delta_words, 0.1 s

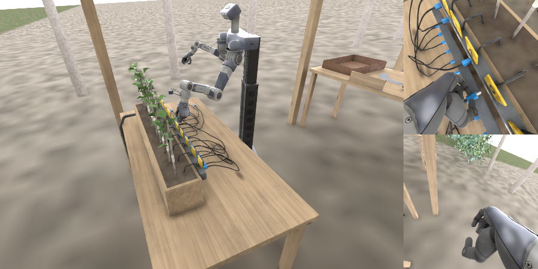R -193 633 2356, -7 96 -28, -97 0 25, 16, tips 17 25 106, 17 69 107, 7 44 74, -10 40 66, -21 39 60. L -200 705 1288, -48 81 34, -29 -51 81, 3, tips 18 -33 106, 18 -58 108, 7 -45 62, -10 -43 56, -22 -42 51. Base. Camera 854, -3 55 84, 100 5 0

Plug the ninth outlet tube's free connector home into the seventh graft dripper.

R right 0t500500500i500501501m500500500r500500500l500500500 L left 10 near 5 tipnear 1 cw 3 close 3t500494497i501506497m500500500r500501500l500500500
